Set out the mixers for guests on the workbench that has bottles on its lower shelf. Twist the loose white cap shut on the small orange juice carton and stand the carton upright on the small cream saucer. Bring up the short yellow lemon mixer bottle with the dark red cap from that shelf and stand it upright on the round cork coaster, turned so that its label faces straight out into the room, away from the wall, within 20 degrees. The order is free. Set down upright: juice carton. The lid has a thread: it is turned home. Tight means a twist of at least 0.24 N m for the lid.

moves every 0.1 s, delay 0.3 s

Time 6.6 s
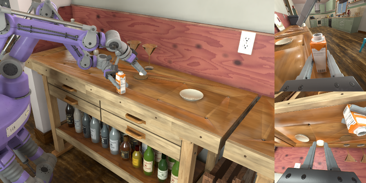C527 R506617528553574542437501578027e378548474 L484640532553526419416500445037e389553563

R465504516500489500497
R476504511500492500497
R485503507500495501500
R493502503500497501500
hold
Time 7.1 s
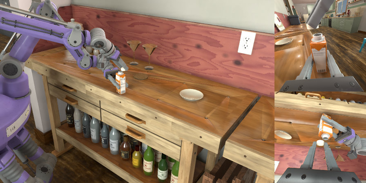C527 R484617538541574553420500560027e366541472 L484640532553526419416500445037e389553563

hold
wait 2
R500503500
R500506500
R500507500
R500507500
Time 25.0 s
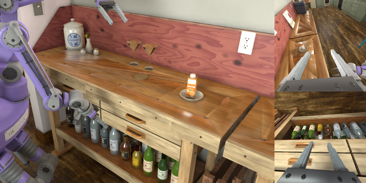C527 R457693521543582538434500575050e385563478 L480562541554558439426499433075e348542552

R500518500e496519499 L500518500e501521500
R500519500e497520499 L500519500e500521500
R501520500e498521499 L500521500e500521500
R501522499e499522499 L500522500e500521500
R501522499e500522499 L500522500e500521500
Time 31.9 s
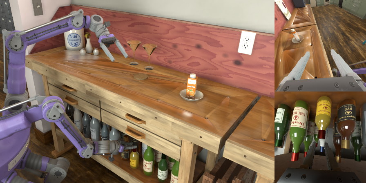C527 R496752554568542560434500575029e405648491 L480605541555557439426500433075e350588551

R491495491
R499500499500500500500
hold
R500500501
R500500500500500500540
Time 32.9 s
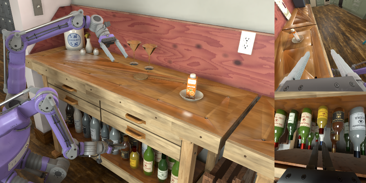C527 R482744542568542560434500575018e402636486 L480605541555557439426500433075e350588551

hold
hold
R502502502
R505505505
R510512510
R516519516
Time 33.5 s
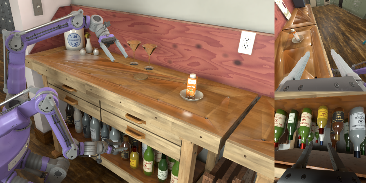C527 R482744542568542560434500575050e402636486 L480605541555557439426500433075e350588551

R520523520
R520522519
R518519517
R516516515
R516515514
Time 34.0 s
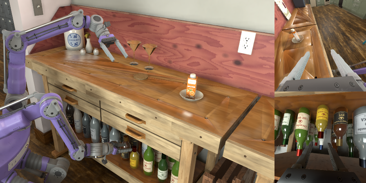C527 R490753550568542560434500575050e404644489 L480605541555557439426500433075e350588551

R516514513
R514512512
R511510510
R507507506
hold
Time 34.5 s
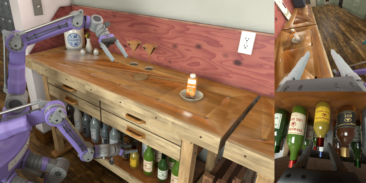C527 R499761558568542560434500575050e406657493 L480605541555557439426500433075e350588551

hold
R500500500500500500460
R500500500500500500460
R500500500500500500460
R500500500500500500460
R500500500500500500466
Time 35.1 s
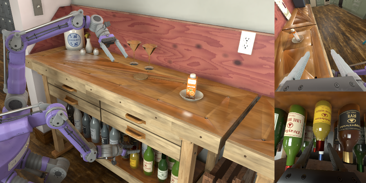C527 R501764560568542560434500575050e406661495 L480605541555557439426500433075e350588551

hold
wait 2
R498495499
R496489498
R492481493
R486476488
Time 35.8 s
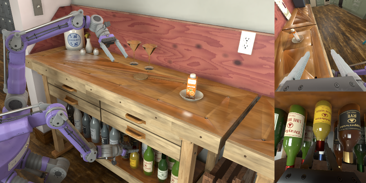C527 R501764560568542560434500575028e406661494 L480605541555557439426500433075e350588551

R477472479
R470471474
R466472470
R464474469
R464474469
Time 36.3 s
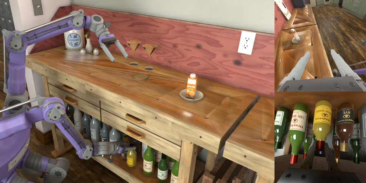C527 R495755555568543559434500575028e405649492 L480605541555557439426500433075e350588551

R464473470
R466469472
R469464474
R474459476
R476456480
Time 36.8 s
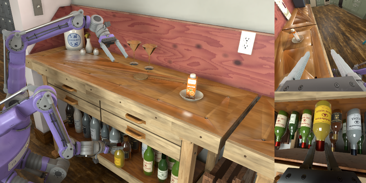C527 R476741538568543559434500575028e400631484 L480605541555557439426500433075e350588551

R480459483
R484465486
R489475490
R493484494
R496492497
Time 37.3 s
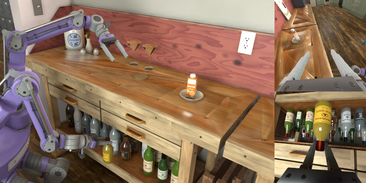C527 R462719526568543559434500575028e383607474 L480605541555557439426500433075e350588551

hold
hold
hold
R500497500 L499498500
R500492500e499493500 L499493500e499494500
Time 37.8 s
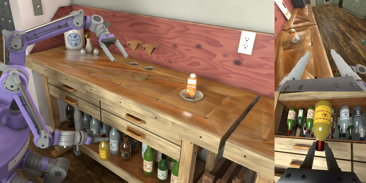C527 R459714523568543559434500575028e379604472 L480605541555557439426500433075e350588551

R499485500e499487501 L499487500e498486501
R499479500e500481501 L499482500e498479501
R500476500e498478501 L499478500e499478501
R500472500e495475500 L500472500e500478502
R500474500500500499500e497477500 L500475500e500478502
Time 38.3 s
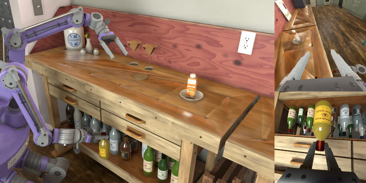C527 R459710523568543559434500575028e378601472 L480601541555557439426500433075e349585552

R500477500e500479501 L500479500e499478501
R500479500e501480501 L500481500e498478501
R500478499e501479500 L500480500e499478501
R499477499e500479500 L500479500e499479500
R499477500e499479500 L500479500e500480500
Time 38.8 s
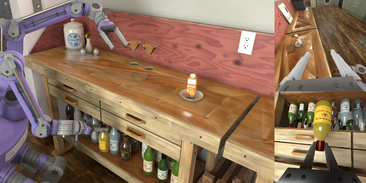C527 R459697523568542559434500575028e377589472 L480588541555557439426500433075e349573552

R500478500e500479500 L500479500e500480500
R500478500e502479500 L500479500e499479500
R500477500e501479500 L500479500e499479500
R500477500e500478500 L500479500e500480500
R499477500e501478500 L499478500e499479500
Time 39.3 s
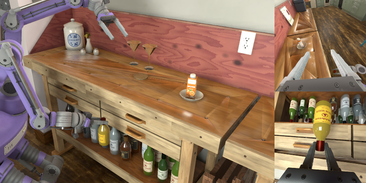C527 R460686523568542559434500575028e378578473 L480577541555557439426500433075e349562553

R499478500e503478500 L500479500e499478499
R499479500e506480501 L500481500e498477499
R499483500e510483502 L500485500e497477499
R499490500e509491502 L499491500e497484499
R499496500 L499497500
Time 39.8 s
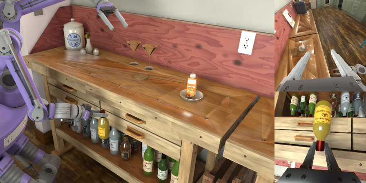C527 R460674523568542559434500575028e379567473 L480566541555557439426500433075e349551553

hold
L498498500
hold
hold
R500492499 L500498500
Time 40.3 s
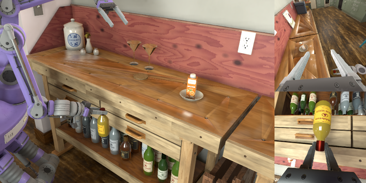C527 R459672523568542559434500575028e382563474 L480563541555557439426500433075e348544552

R499485500 L499495500
R499474501501499500500 L499492500
R501464502 L499489500
R501454502 L500485500
R501448503500499499500 L499481500
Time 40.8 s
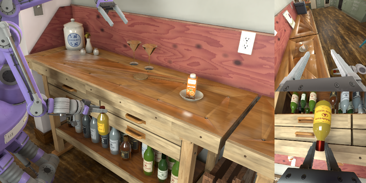C527 R459668523568543560434500575028e380561473 L480562541555557439426500433075e348545552

R501445503500498499500 L499478500
R501445503 L499476500
R501445503501499499500 L500477500
R502445504501499499500 L500480500
R503445505501498499500 L500484500
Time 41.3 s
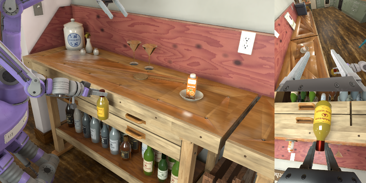C527 R460643525566543561432500573028e355547467 L480553541555557439426500433075e352545553

R504446506501498499500 L499488500
R507448510501498499500 L499492500
R512452517501497499500 L500494500
R519461527501496499500
R525472535501495499500
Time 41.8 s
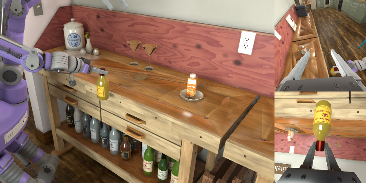C527 R462615527564543563430500571028e334543461 L480544541555557439426500433075e357547555

R530484540501495499500 L500500500
R531494541500495499500
R531501542500494500500
R531503542500494500500
R531503542500495500500
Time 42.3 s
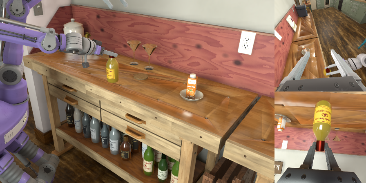C527 R475600547559542569424500565028e346545465 L480543541555557439426500433075e358547555

R531503542500495500500
R531504542500495500500
R531504541500495500500
R531504541500495500500
R530504541501495500500
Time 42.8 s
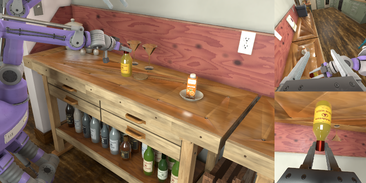C527 R492602570551542575418500557028e369554477 L480543541555557439426500433075e358547555

R527504538501495500500
R523506531500496500500
R515513519500498499500
R507519508
R501518501
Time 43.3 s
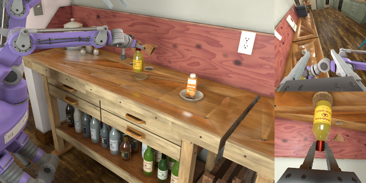C527 R506605589545542579413500549028e385569489 L480543541555557439426500433075e358547555

R499513499
R499509499
R500506499
hold
hold
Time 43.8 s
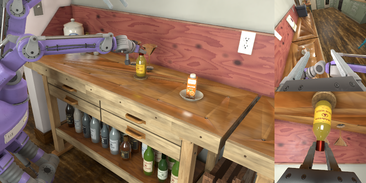C527 R509613593544542579413500549028e391577493 L480543541555557439426500433075e358547555

hold
R500503500499499501524
hold
hold
R500501500500500500500
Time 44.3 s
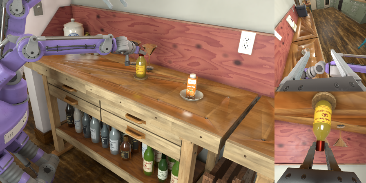C527 R509614593544542579413500549028e391577493 L480543541555557439426500433075e358547555

hold
hold
hold
R498498497
R496496492
R491492484
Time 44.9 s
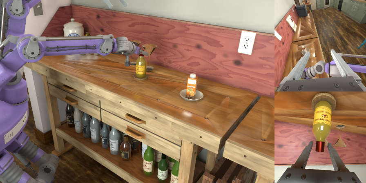C527 R509615593543542580412500548052e391578493 L480543541555557439426500433075e358547555

R487489477
R484486472
R483483469500500500528
R482479467
R481477466
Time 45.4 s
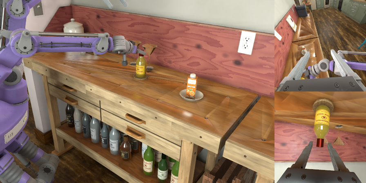C527 R505611585544542580412500548052e387571489 L480543541555557439426500433075e358547555

R483479470
R486482476
R490487484
R495493490
R498497495
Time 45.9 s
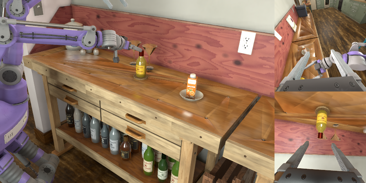C527 R495600568544542579412500548080e375558479 L480543541555557439426500433075e358547555

hold
hold
hold
hold
hold
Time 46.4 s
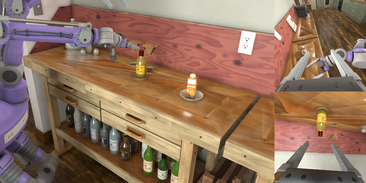C527 R493597564544542579412500548080e371555476 L480543541555557439426500433075e358547555

hold
hold
hold
hold
hold
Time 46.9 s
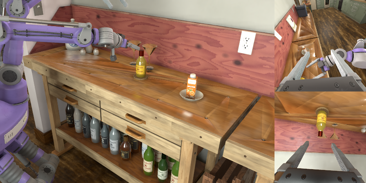C527 R493597564544542579412500548080e371555476 L480543541555557439426500433075e358547555

hold
hold
hold
hold
hold
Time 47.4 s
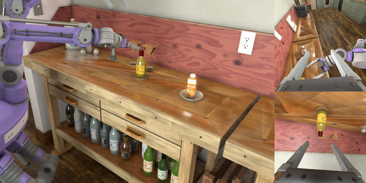C527 R493597564544542579412500548080e371555476 L480543541555557439426500433075e358547555

done
